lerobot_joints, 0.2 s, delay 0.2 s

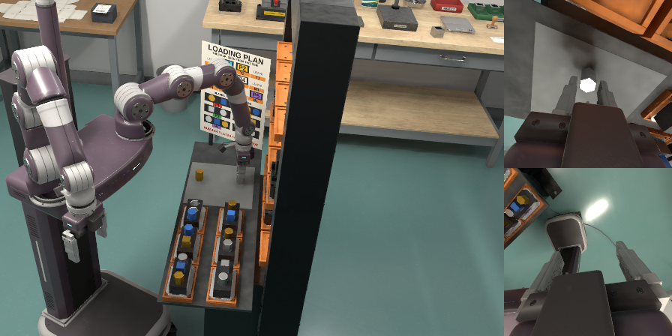R joints 26 -9 23 129 1 37 -26, 274 -289 360, 0 1 -100, -1 -100 -1, 94. L joints 59 76 2 84 -1 18 -24, 281 561 45, -1 0 -100, 58 -82 0, 38. Torso joints 730. Base. Camera 1048 -1012 1399, -33 72 -60, 88 46 7
{"right_j1.pos": 25.9, "right_j2.pos": -9.4, "right_j3.pos": 23.4, "right_j4.pos": 128.9, "right_j5.pos": 0.8, "right_j6.pos": 37.2, "right_j7.pos": -26.0, "right_grip.pos": 100, "left_j1.pos": 59.2, "left_j2.pos": 75.7, "left_j3.pos": 1.9, "left_j4.pos": 84.3, "left_j5.pos": -0.5, "left_j6.pos": 18.3, "left_j7.pos": -23.5, "left_grip.pos": 40, "t1.pos": 730.2, "forward.pos": 0.0, "left.pos": 0.0, "turn_left.pos": 0.0}

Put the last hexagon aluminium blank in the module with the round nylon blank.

{"right_j1.pos": 25.9, "right_j2.pos": -9.4, "right_j3.pos": 23.4, "right_j4.pos": 129.0, "right_j5.pos": 0.7, "right_j6.pos": 37.2, "right_j7.pos": -25.9, "right_grip.pos": 100, "left_j1.pos": 59.2, "left_j2.pos": 79.3, "left_j3.pos": 2.2, "left_j4.pos": 81.1, "left_j5.pos": -0.8, "left_j6.pos": 17.1, "left_j7.pos": -23.3, "left_grip.pos": 0, "t1.pos": 730.3, "forward.pos": 0.0, "left.pos": -0.1, "turn_left.pos": 0.0}
